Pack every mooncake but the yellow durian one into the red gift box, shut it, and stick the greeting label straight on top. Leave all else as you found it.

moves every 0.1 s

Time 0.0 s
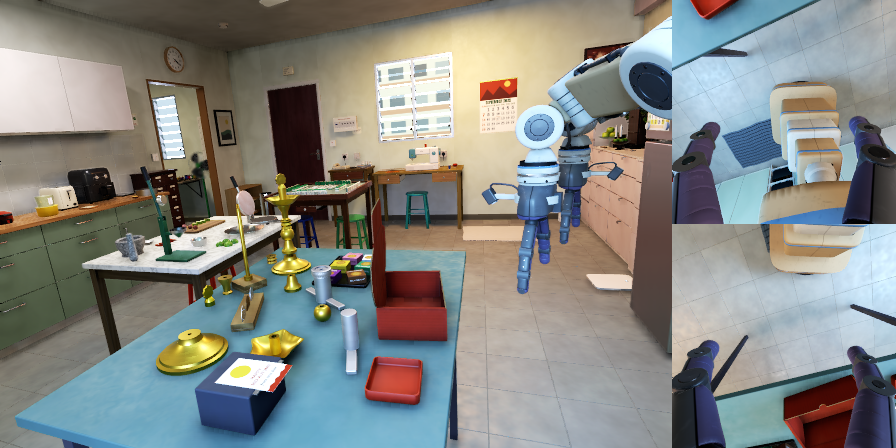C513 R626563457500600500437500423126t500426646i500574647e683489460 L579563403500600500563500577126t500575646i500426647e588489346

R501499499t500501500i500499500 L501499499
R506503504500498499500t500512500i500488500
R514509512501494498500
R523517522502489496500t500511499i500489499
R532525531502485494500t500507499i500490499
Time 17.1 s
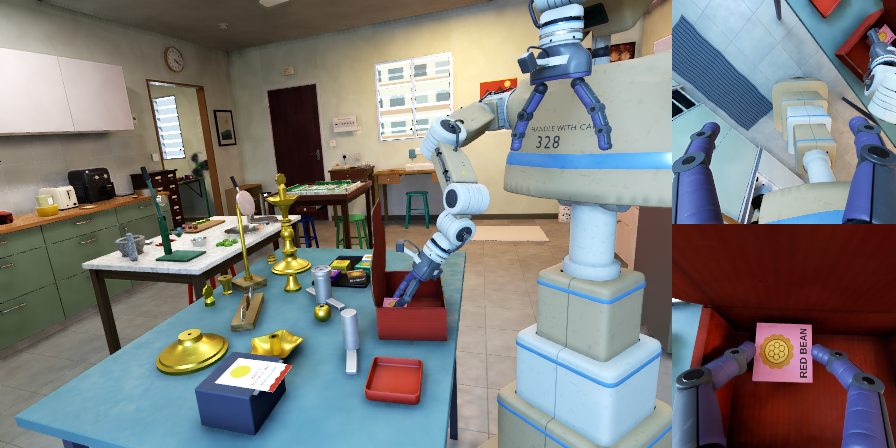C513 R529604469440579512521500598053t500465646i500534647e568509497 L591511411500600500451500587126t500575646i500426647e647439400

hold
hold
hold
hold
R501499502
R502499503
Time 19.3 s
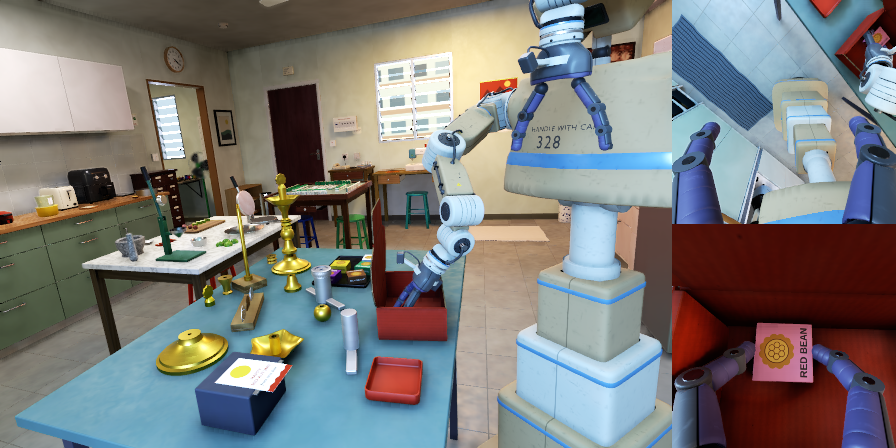C513 R528611470440579512521501598055t500464646i500535647e569517499 L591511411500600500451500587126t500575646i500426647e647439400

Rt500495500i500505500
Rt500494500i500506500
Rt500496500
R501497501t500499500i500502500
R501487501
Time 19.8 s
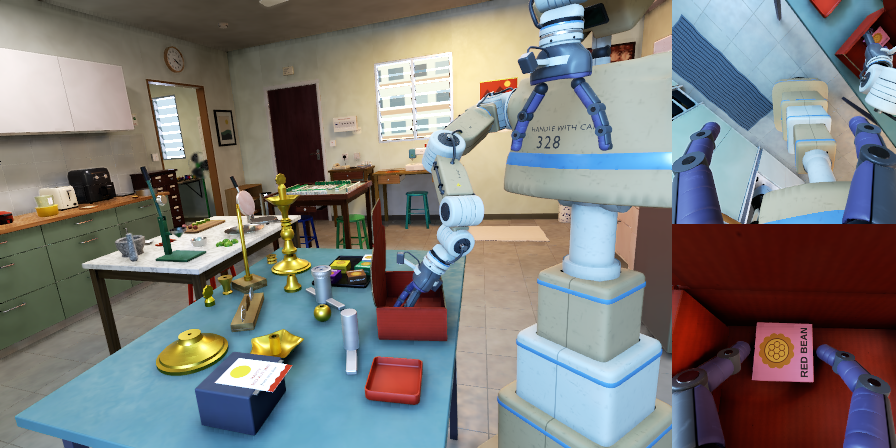C513 R528611470440579512521501598067t500458646i500541647e568517499 L591511411500600500451500587126t500575646i500426647e647439400

R502476501
R510467500500505500500
R519462500500511500500
R527461511500517500500e509470483
R530464527500521501500e510458482
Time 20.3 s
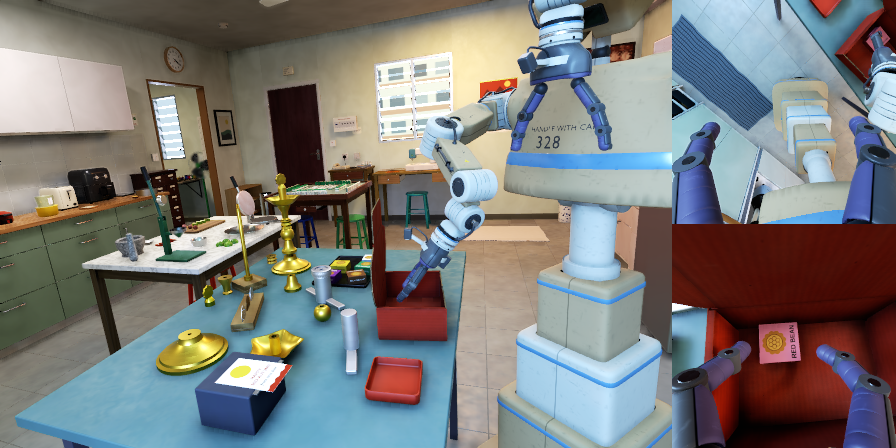C513 R534597470442580517531502595067t500458646i500541647e567505496 L591511411500600500451500587126t500575646i500426647e647439400

R522478546500519503500e503461493
R514493560500516503500e495473503
R509500566500515502500e490481510
R508502567499516501500e487489515
R507502567499516501500e483496521
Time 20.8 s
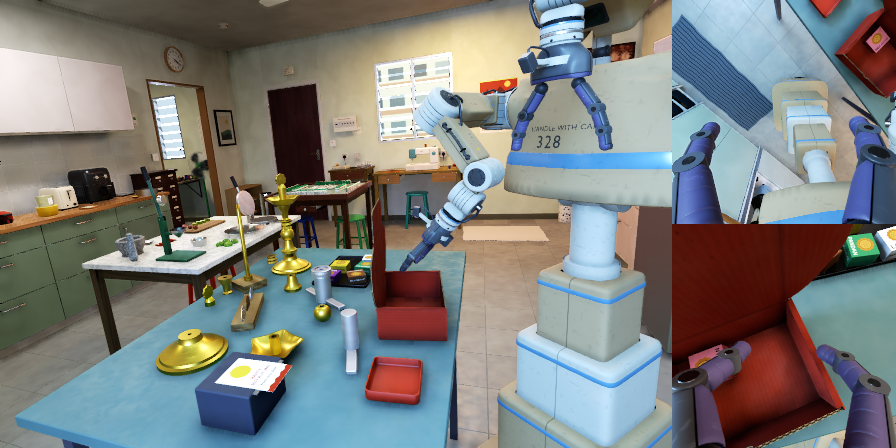C513 R544590498446578533558506581067t500458646i500541647e564491499 L591511411500600500451500587126t500575646i500426647e646439400

R507502564499516501500e484497520
R505502564499517500500e482497525
R502501564499519499500e475498538
R495501564499522498500e469502557
R487501562499525497500e471501569
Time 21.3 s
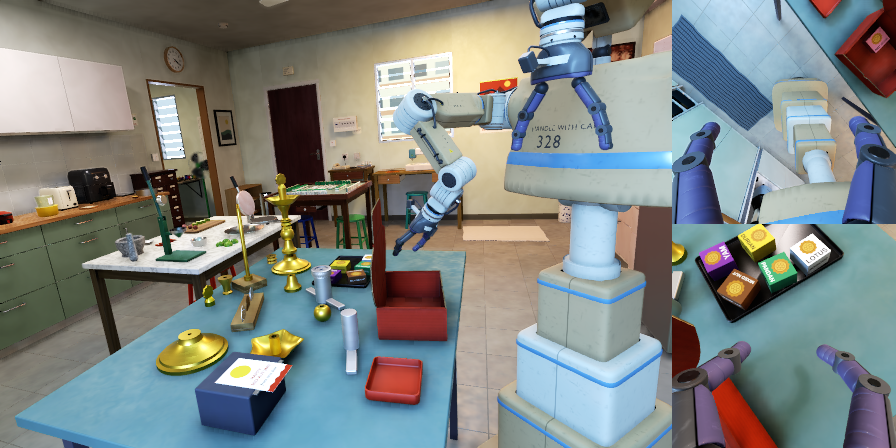C513 R546591536461579547583508554067t500458646i500541647e553491518 L591511411500600500451500587126t500575646i500426647e646439400

R479502559500526497500e478500573
R473501558500527497500e487501570
R469501556501527497500e494505560
R467501552502526498500e498511543
R467503550502526498500e501517527
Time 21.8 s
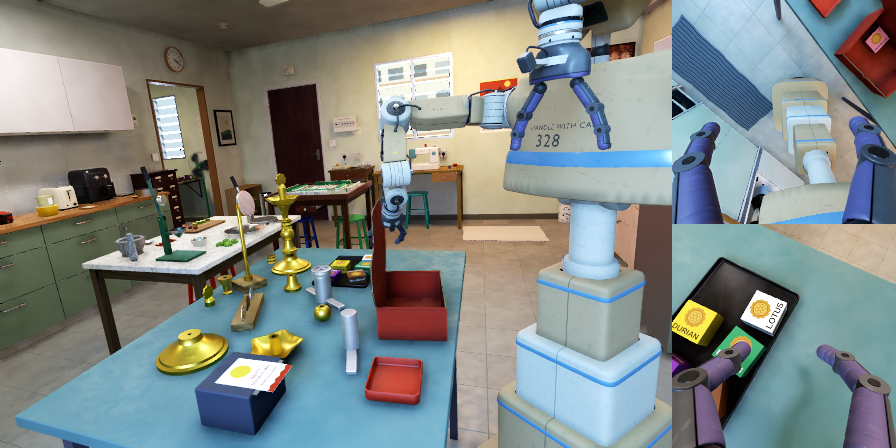C513 R534593564490581558599503513067t500458646i500541647e547493552 L590511411500600500451500587126t500575646i500426647e646439400

R469507545502525498500
R477512531502521499500
R486519517501516500500e503540481
R494516507500509501500e504533486
hold
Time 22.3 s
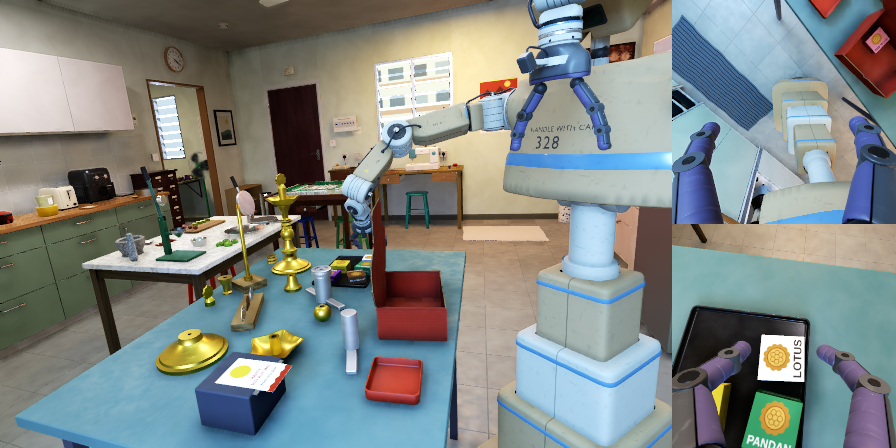C513 R523601583517579559596499473067t500458646i500541647e549508551 L590511411500600500451500587126t500575646i500426647e647439400

hold
hold
hold
hold
R502498499
R503497498
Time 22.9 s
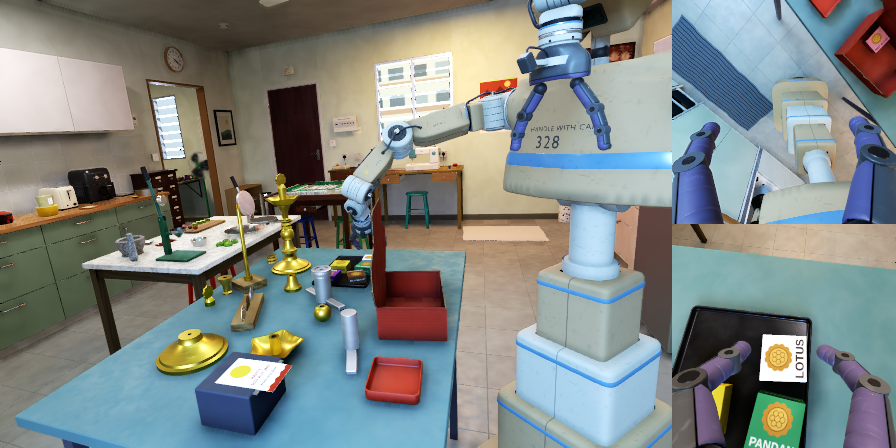C513 R522601583517579559596500473067t500458646i500541647e549508551 L590511411500600500451500587126t500575646i500426647e647439400

R503497498
hold
hold
R502506499t500498500i500502500
R502514499501501500500
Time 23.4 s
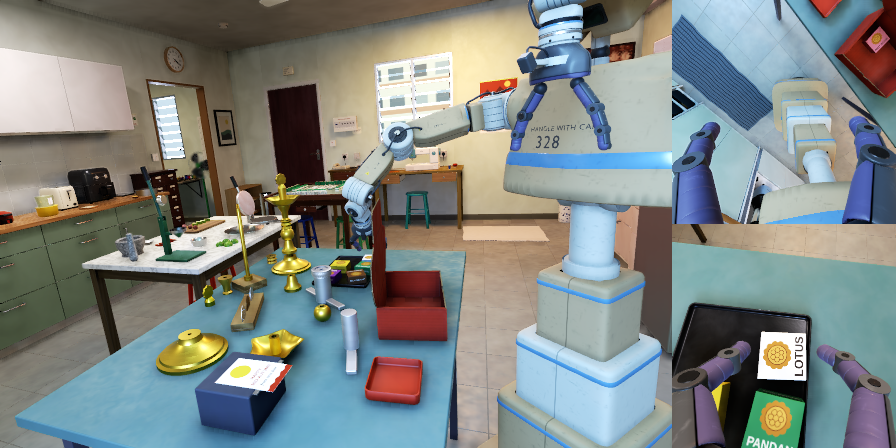C513 R523603582517579559596500473068t500457646i500542647e549510550 L590511411500600500451500587126t500575646i500426647e647439400

R502517499
R502516499
R502514500
R502512500e510527486
R502506500e509520490
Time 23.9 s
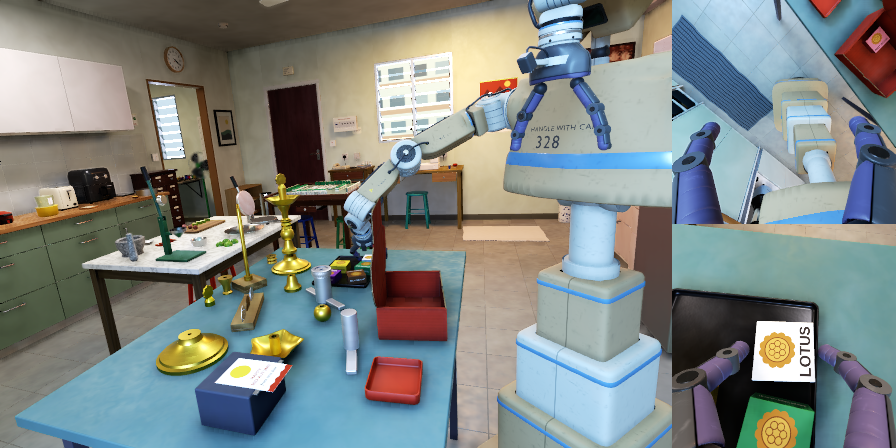C513 R522612582517579559596500472070t500456646i500543647e553522543 L590511411500600500451500587126t500575646i500426647e647439400

Re504508495
hold
hold
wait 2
R504497501
hold
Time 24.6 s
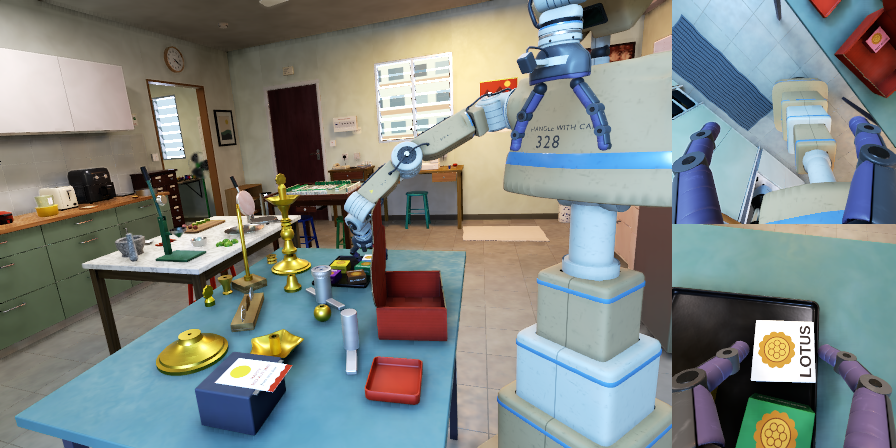C513 R523613582517579559596500472070t500456646i500543647e553524543 L590511411500600500451500587126t500575646i500426647e647439400

hold
hold
Rt500505500i500495500
R503499500
R503500500t500505500
Rt500505500i500495500
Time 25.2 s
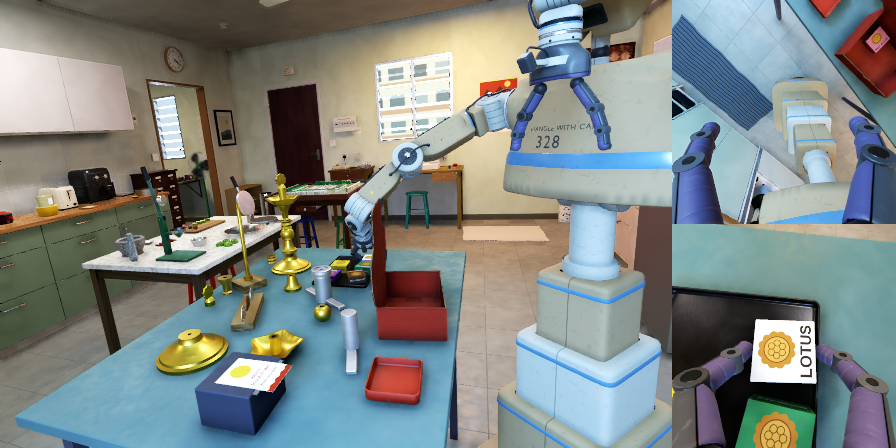C513 R522613582517579559596500472061t500461646i500539647e554524542 L590511411500600500451500587126t500575646i500426647e647439400

R504498500t500505500i500495500
Rt500505500i500495500
R503498500t500501499i500498499
Rt500505499i500492499
Rt500508498i500486497
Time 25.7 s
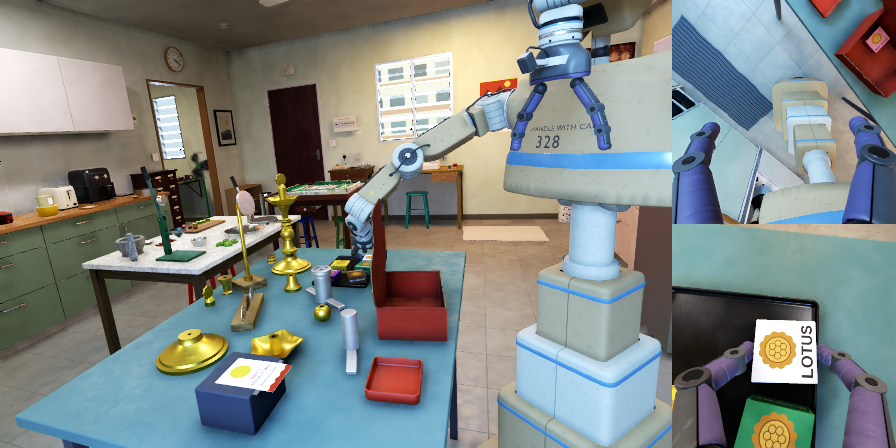C513 R523613582517579559596500472056t500465646i500537647e554525542 L590511411500600500451500587126t500575646i500426647e647439400

R503496500t500510498i500484497
R503487501t500510498i500482497
R503476501500499500500
R503466500500496500500
R506461496500492500500i500484497
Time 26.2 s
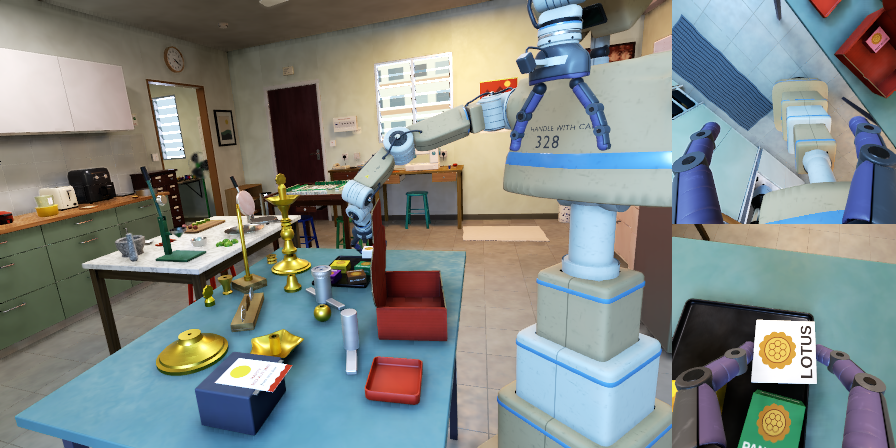C513 R523603582514579560597500477053t500466646i500535646e550513550 L590511411500600500451500587126t500575646i500426647e647439400

R516465483500485501500
R525471470501479502500
R531477459501477503500
R534483451500477503500
R535484449500477502500
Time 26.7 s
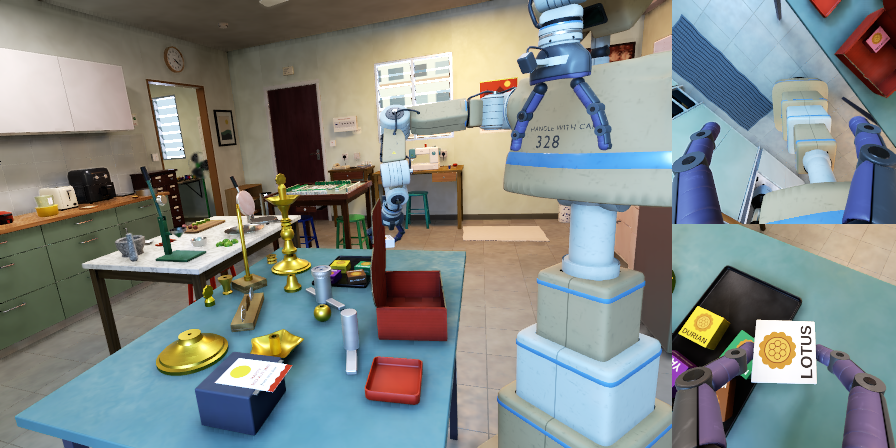C513 R535590561484579560598507516053t500466646i500535646e548496554 L591511411500600500451500587126t500575646i500426647e647439400

R534482449501476501500
R531477449501476501500e508474433
R527473449501476500500e518465428
R523473448501476499500e530460427
R518477446502476498500e535467437
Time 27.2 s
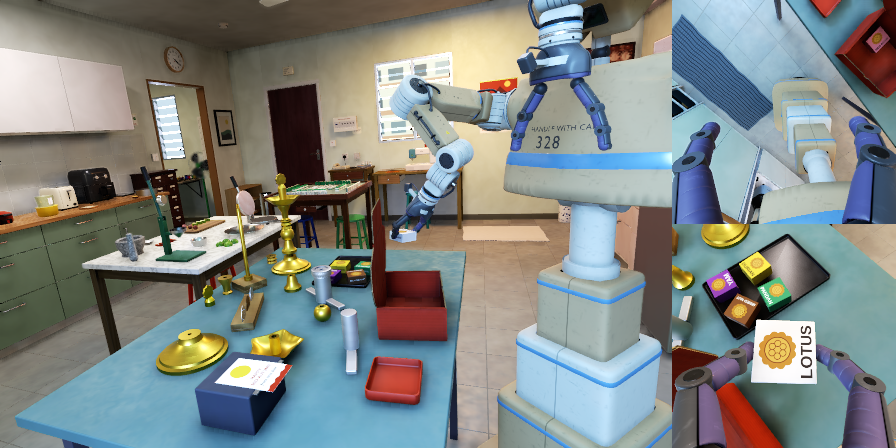C513 R546579536460578548583509554053t500466646i500535646e554480519 L590511411500600500451500587126t500575646i500426647e646439400

R512486442503477498500e531482452
R506497440503478498500e525497464
R500506440502480497500e520506472
R497513441502482497500
R491522447502482497500
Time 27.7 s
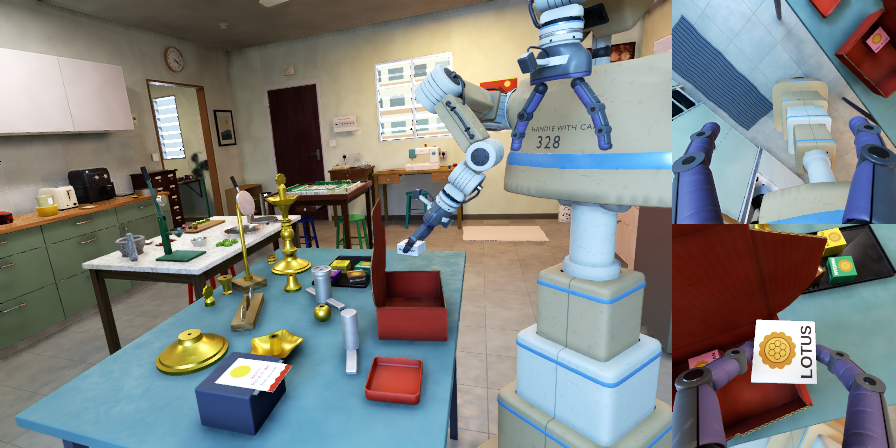C513 R546580500446578532554502584053t500466646i500535646e567479499 L591511411500600500451500587126t500575646i500426647e646439400

R486530455501480498500e502531490
R479538472500478499500e489540504
R473545490500478499500e477544521
R477540502500483500500e478542526
R487530505499490501500e486532520
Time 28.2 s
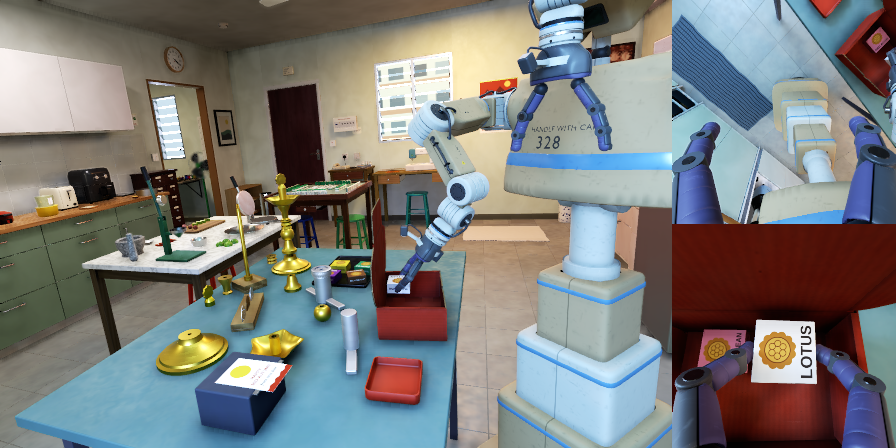C513 R534601490440579514522499597053t500466646i500535646e562499502 L590511411500600500451500587126t500575646i500426647e647439400

R495517504e493519512
hold
hold
R501499501
hold
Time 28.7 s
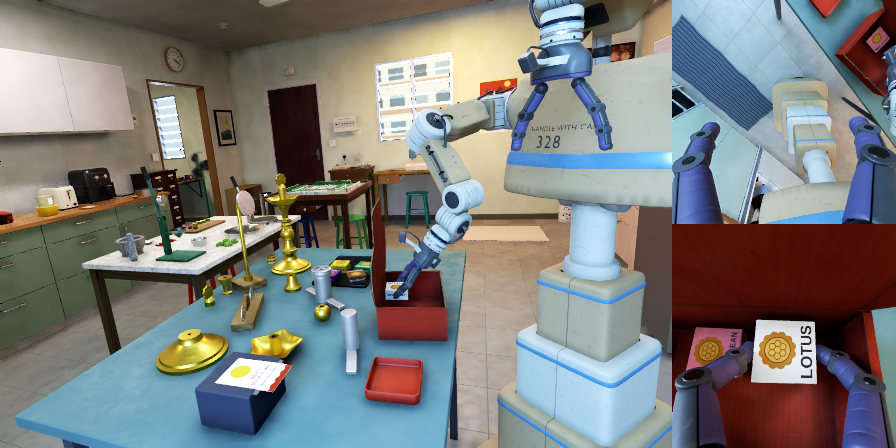C513 R533604490439579513520500598053t500466646i500535646e560504505 L591511411500600500451500587126t500575646i500426647e646439400

R501503501
R501508500e501510501
R501511500e501516503
R501512500e501517504
R501511501e501515504
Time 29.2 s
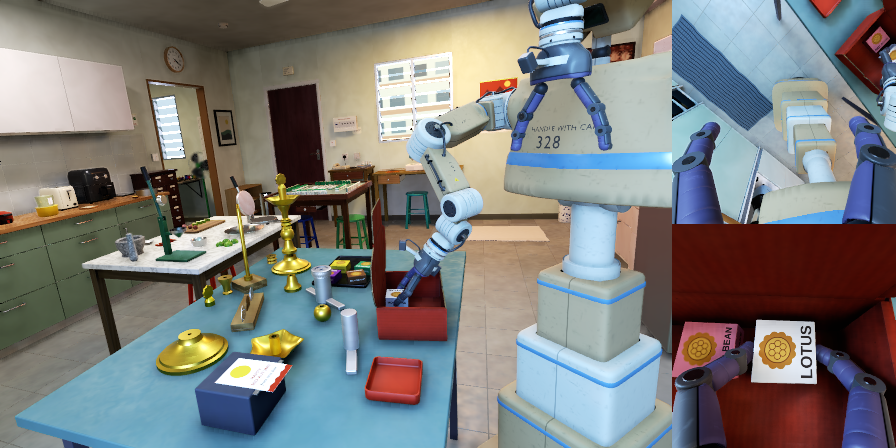C513 R533610490439578513521500598053t500466646i500535646e561509506 L591511411500600500451500587126t500575646i500426647e646439400

R501510501e501513504
R501507501e501510503
hold
hold
hold
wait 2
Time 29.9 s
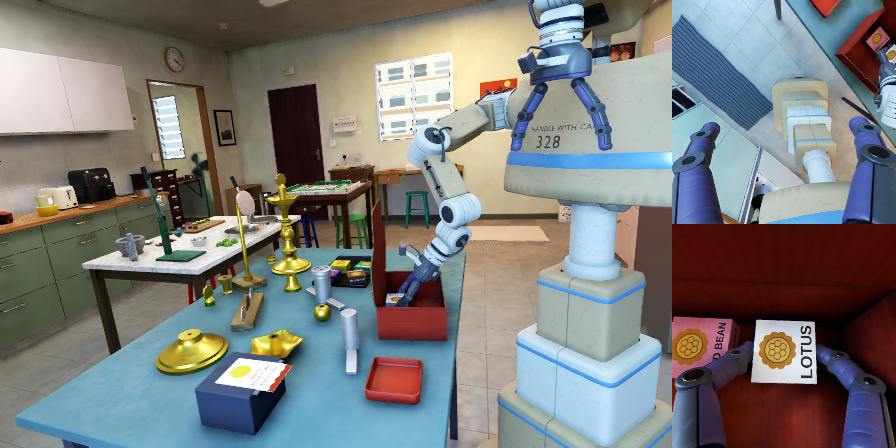C513 R533613490439578513521500598053t500466646i500535646e561513507 L591511411500600500451500587126t500575646i500426647e646439400

R500499501
hold
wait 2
R501499500t500505499i500492499
R501500500t500499500i500499500e500505502
Rt500498500i500502500e500504502
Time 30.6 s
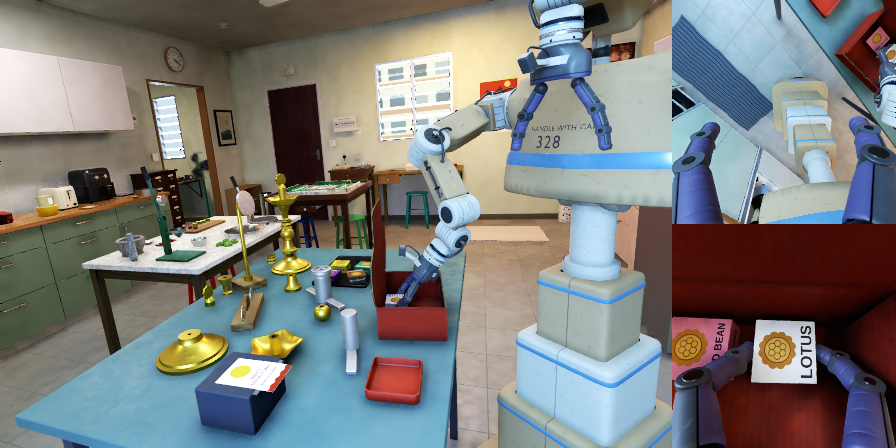C513 R532613490439579513520500598055t500465646i500536647e561514508 L591511411500600500451500587126t500575646i500426647e646439400

Rt500496500i500504500
Rt500494500i500506500
hold
Rt500497500i500503500
Rt500498500i500501500
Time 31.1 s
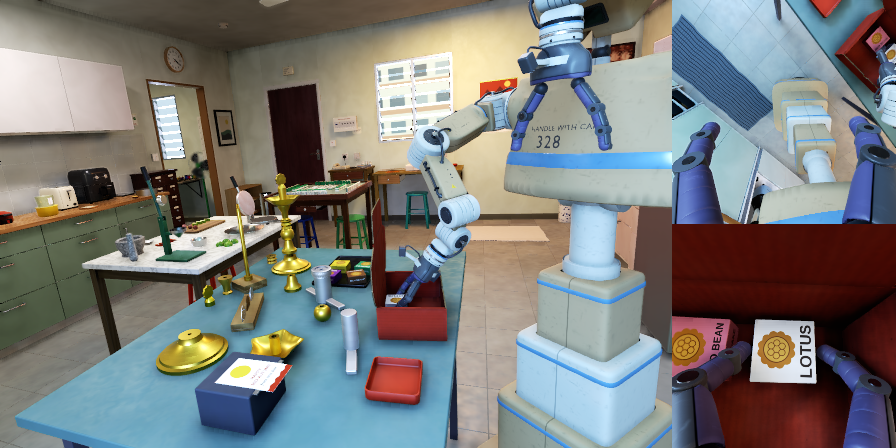C513 R532614490439578513520500598066t500459646i500541647e561514508 L591511411500600500451500587126t500575646i500426647e646439400

R501497501
R501487501
R502476500500502500500
R509466499499507499500
R518458499498513498500t500501500e503470487
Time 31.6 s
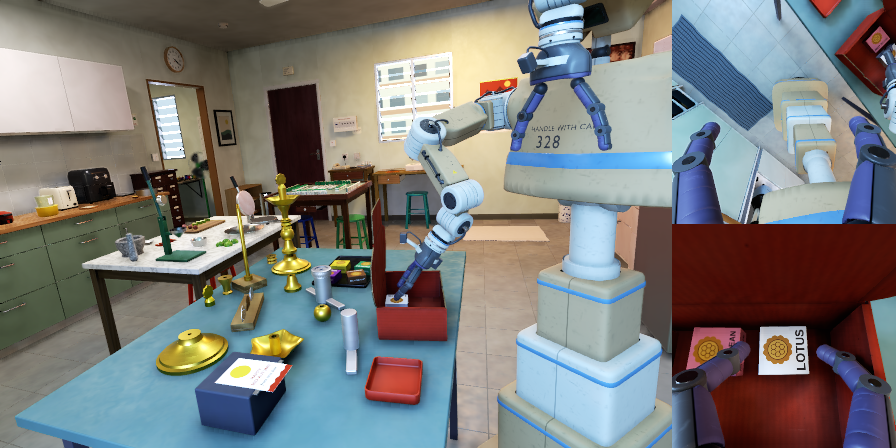C513 R535603490441580515527502596068t500457646i500541647e559508508 L590511411500600500451500587126t500575646i500426647e646439400

R525456509497518498500e506457483
R528458524497521498500e505453489 Le498501502
R522475544497519498500e495469508
R514491560497515498500e484487525
R506501567496512498500e478498537
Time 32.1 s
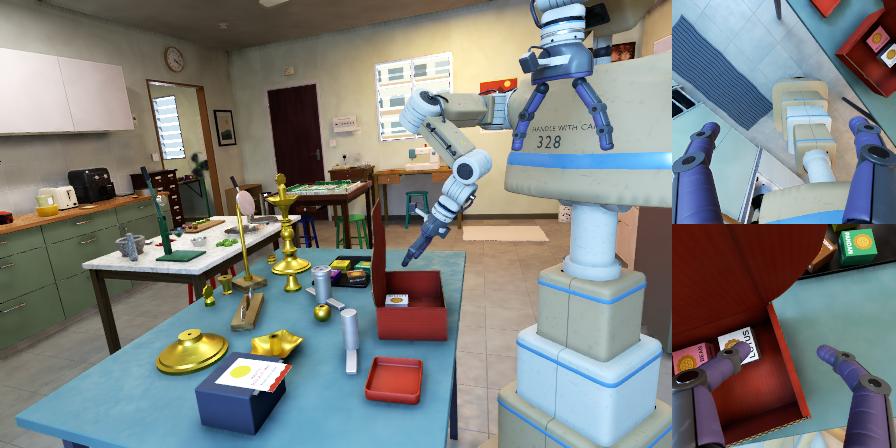C513 R546589510450583525555507583067t500458646i500541647e557491509 L591511411500600500451500587126t500575646i500426647e647439400

R502504568495512498500
R497505567493514497500
R490505562492515495500
R477505556489518493500
R464505545488521492500e505494611
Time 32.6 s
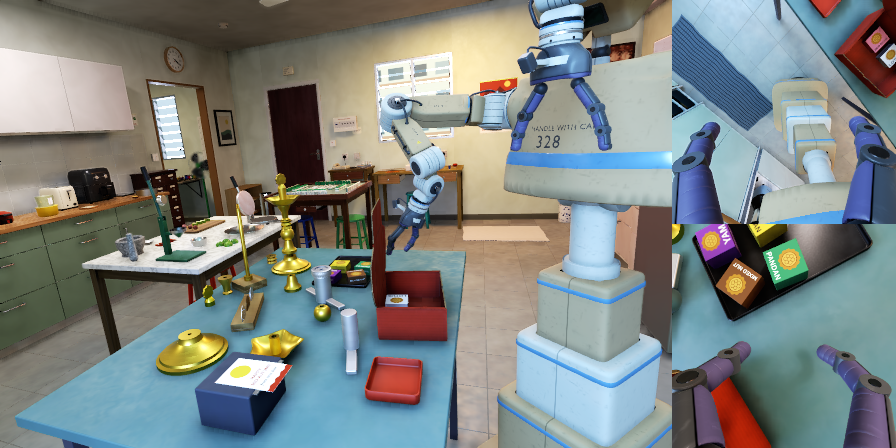C513 R540593543465591524577514562067t500458646i500541647e547488549 L590511411500600500451500587126t500575646i500426647e647439400

R449504530492523492500e510508575
R441501514499524493500e503519521
R447499500505521495500e493517475
R457500490508517496500
R463501487510516497500
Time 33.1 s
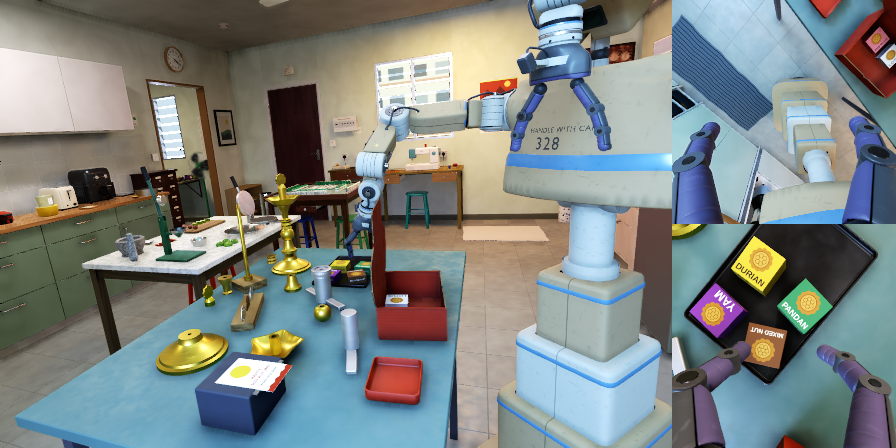C513 R512595547487592536596503527067t500458646i500541647e548495557 L590511411500600500451500587126t500575646i500426647e647440400

R475509490507515498500
R488518494503513499500
R495515497501508500500
R500505498
hold
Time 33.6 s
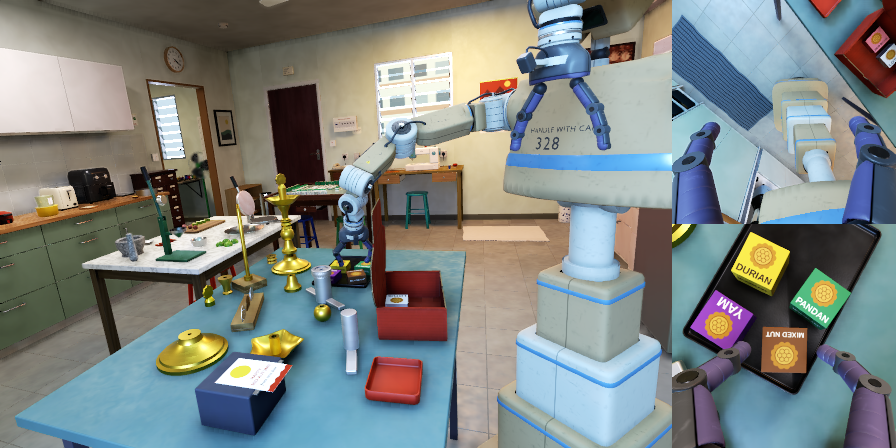C513 R506601546496591542599499512067t500458646i500541647e549507537 L590511411500600500451500587126t500575646i500426647e647440401

hold
hold
hold
hold
R503497500
hold
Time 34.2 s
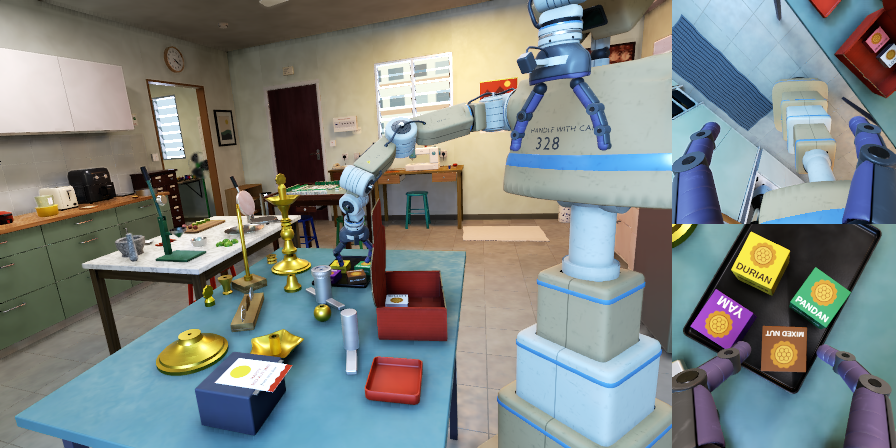C513 R506601545495591542599500512067t500458646i500541647e548506537 L590511411500600500451500587126t500575646i500426647e647440401

hold
hold
R503506500501499501500t500498500i500502500
R503514500
R503516500
R503515499
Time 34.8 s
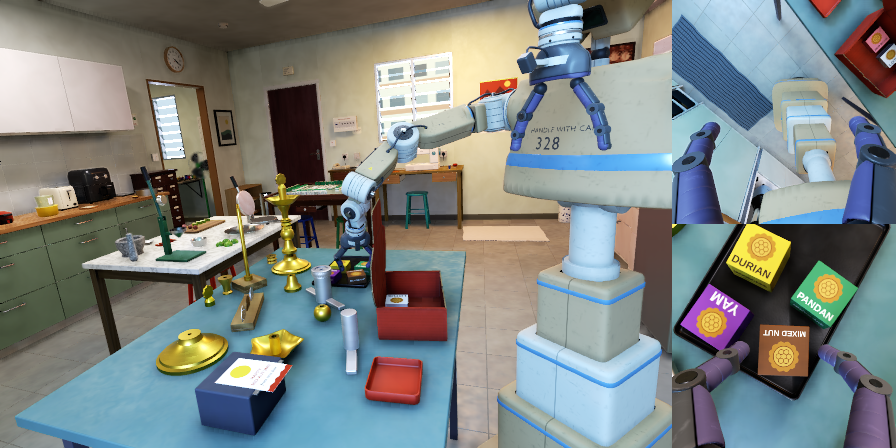C513 R507606545495590543599500513070t500457646i500543647e550511535 L590511411500600500451500587126t500575646i500426647e647440401

R503514500
R502512500e510521487
R502506500e509514490
R503501500e505507494
Re503503498
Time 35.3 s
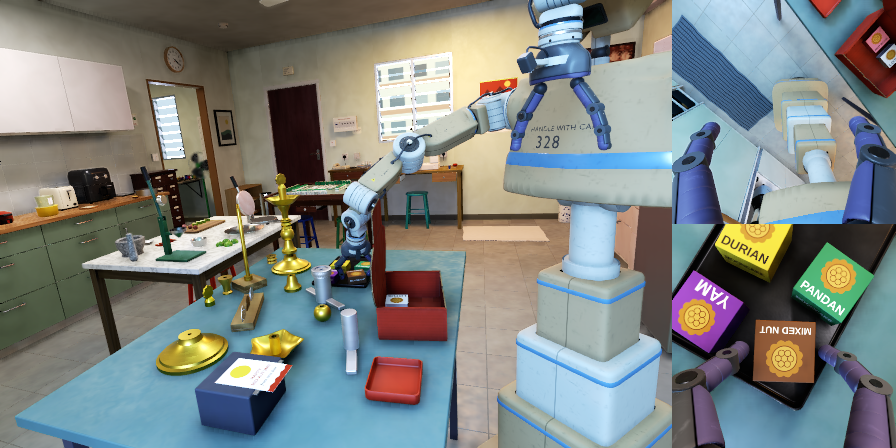C513 R507612545494590542599500513070t500457646i500543647e552518531 L590511411500600500451500587126t500575646i500426647e647439400

hold
hold
hold
hold
R504497501
hold
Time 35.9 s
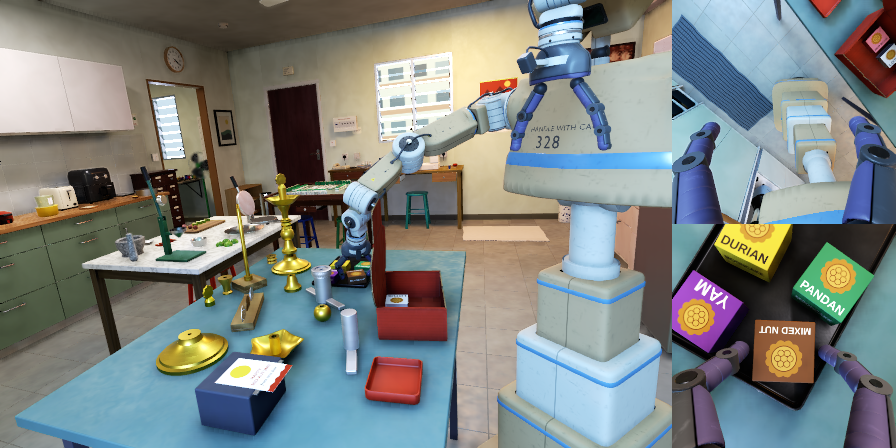C513 R507612545494590542599500513070t500457646i500543647e552518531 L590511411500600500451500587126t500575646i500426647e647439400

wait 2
R503498501t500505500i500495500
R503499501
R503500500t500505500i500495500
R503500500t500505500i500495500
Rt500505500i500495500
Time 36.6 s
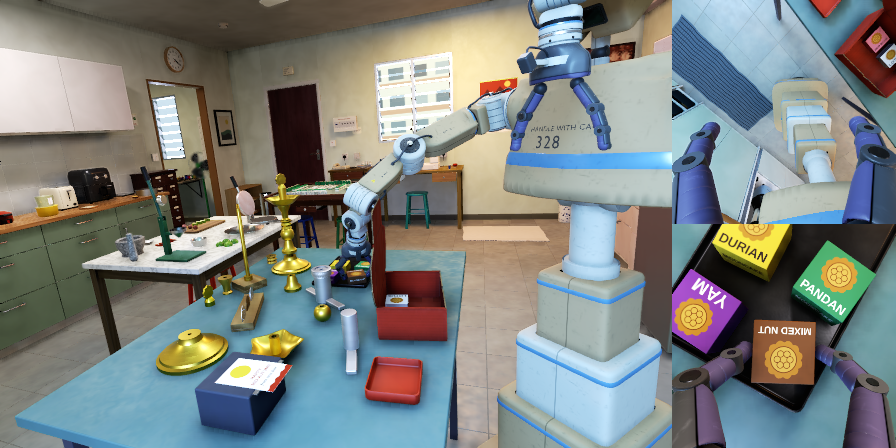C513 R507613545494590543599500513059t500462646i500538647e553519531 L590511411500600500451500587126t500575646i500426647e647439400

Rt500505500i500495500
Rt500501500i500498500
Rt500504499i500492499
R503496501t500508498i500486497
R503487501t500510498i500484497
R503475501500499500500t500511498i500484497
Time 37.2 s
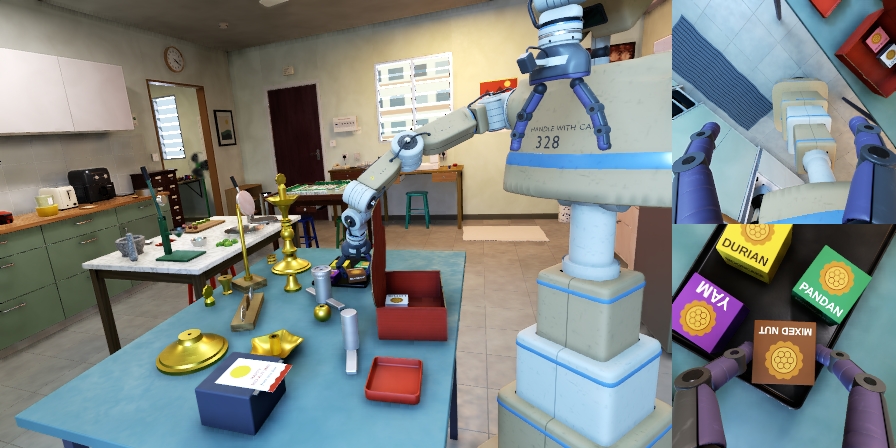C513 R507610545494590542599500513054t500465646i500535646e552517532 L590511411500600500451500587126t500575646i500426647e647439400

R504464501500496500500
R508458501499493500500
R518458504498489499500
R529462506496487499500
R538463506495485499500
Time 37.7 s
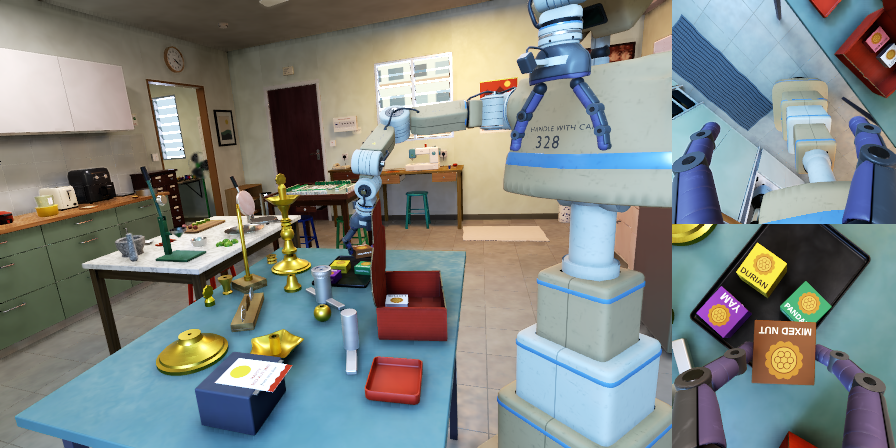C513 R513592546487592538596502528053t500465646i500535646e548496554 L590511411500600500451500587126t500575646i500426647e647439400

R548464505494484499500e509470547
R554465500494483499500e511466535
R556465490495482498500e510463516
R552467478498482498500e504467493
R544471466501484499500e499465463
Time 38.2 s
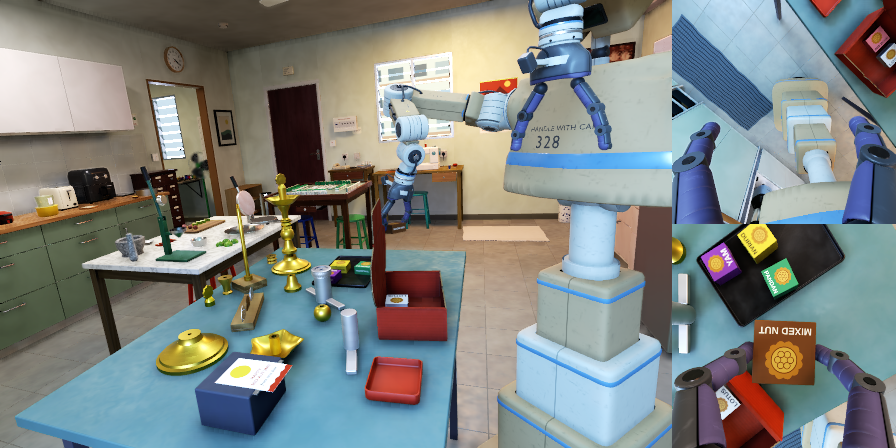C513 R541572540476595522580507560053t500465646i500535646e553478569 L591511411500600500451500587126t500575646i500426647e647439400

R535476454503485499500e500463437
R525482446506487500500e504469423
R518490440506488500500e509483421
R513498436505487500500e514494425
R508506438504487501500e518501434
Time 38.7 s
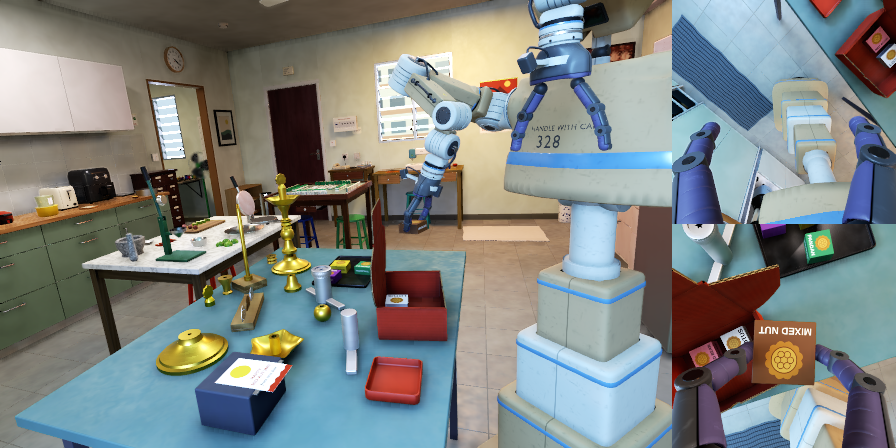C513 R549567509469592524563501578053t500465646i500535646e555465530 L590511411500600500451500587126t500575646i500426647e646439400

R503513439502488501500e520509441
R499518440501488501500
R496522442501487501500
R494528445500487501500
R493534449499486501500
